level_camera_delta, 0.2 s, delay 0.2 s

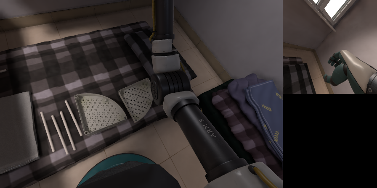R 178 254 567, 18 90 39, 23 -42 88, 40, tips 15 19 124, 21 75 125, 4 74 125, -13 75 122, -28 77 109. Base. Head -20 38. Camera 1011, 15 91 39, 99 -17 0

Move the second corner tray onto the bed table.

R492599467491467490501t500500500i500500500m501500500r500500500 B500500500
